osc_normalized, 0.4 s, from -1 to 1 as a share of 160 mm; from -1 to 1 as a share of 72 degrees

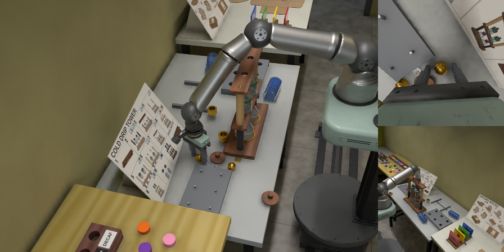R 584 286 18, -7 4 -100, 87 -49 -8, 54. Camera 178 1348 1217, 28 -69 -67, -95 -30 -8

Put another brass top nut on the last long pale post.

[0.000, 0.001, -0.002, 0.000, 0.000, 0.000, 1.00]
